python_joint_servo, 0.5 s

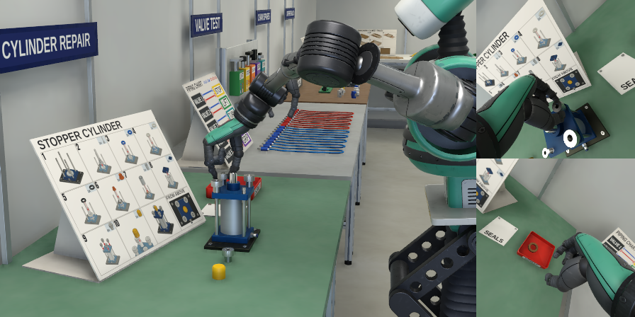R joints 47 74 -18 128 69 -89 42, 444 -291 231, 0 0 -100, 100 -1 0, 22, tips 15 22 124, 15 73 126, 7 44 74, -10 40 66, -21 39 59. L joints 124 35 -119 110 70 -60 80, 522 70 145, -1 1 -100, -100 5 1, 9, tips 17 -30 124, 16 -63 125, 6 -43 71, -10 -40 63, -21 -39 56. Torso joints 268. Base. Camera 178 1563 525, 20 -96 -22, -98 -20 0
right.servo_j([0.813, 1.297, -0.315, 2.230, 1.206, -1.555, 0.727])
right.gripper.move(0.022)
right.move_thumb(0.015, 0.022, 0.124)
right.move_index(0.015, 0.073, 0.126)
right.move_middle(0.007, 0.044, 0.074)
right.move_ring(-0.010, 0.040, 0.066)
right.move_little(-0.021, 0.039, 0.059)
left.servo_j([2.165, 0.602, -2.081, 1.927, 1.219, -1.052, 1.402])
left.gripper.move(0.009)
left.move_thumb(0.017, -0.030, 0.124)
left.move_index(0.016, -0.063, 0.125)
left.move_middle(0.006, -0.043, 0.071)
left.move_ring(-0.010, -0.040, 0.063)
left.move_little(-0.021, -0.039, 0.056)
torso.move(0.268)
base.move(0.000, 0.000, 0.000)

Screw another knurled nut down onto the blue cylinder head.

right.servo_j([0.812, 1.297, -0.316, 2.231, 1.205, -1.556, 0.727])
right.move_thumb(0.015, 0.021, 0.124)
right.move_index(0.015, 0.072, 0.126)
right.move_middle(0.006, 0.044, 0.074)
right.move_ring(-0.010, 0.041, 0.065)
right.move_little(-0.021, 0.040, 0.058)
left.servo_j([2.010, 0.774, -1.951, 1.785, 1.752, -0.748, 0.048])
left.gripper.move(0.000)
left.move_thumb(0.017, -0.045, 0.119)
left.move_index(0.018, -0.048, 0.119)
left.move_middle(0.006, -0.043, 0.065)
left.move_ring(-0.010, -0.041, 0.058)
left.move_little(-0.021, -0.040, 0.053)
